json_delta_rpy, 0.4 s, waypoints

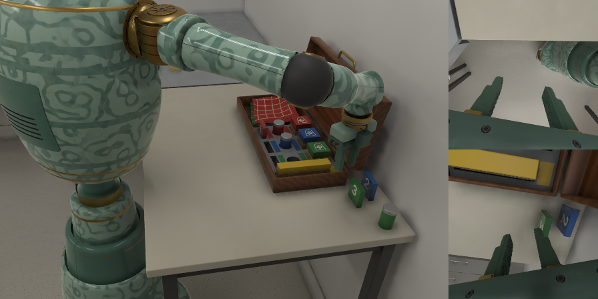R 313 -586 926, 0 2 -100, 91 -41 0, 34. L 334 227 1002, 1 0 -100, -85 -53 -1, 60. Base. Camera -564 -796 1537, 69 45 -56, 56 -83 1

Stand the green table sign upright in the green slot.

{"right": {"position": {"x": 16.6, "y": -29.6, "z": -11.3}, "rotation": {"roll": -0.2, "pitch": 0.3, "yaw": -16.5}}, "left": {"position": {"x": 0.1, "y": 0.1, "z": 0.6}}, "base": {"forward": 0.0, "left": -0.1, "turn_left": 0.0}}
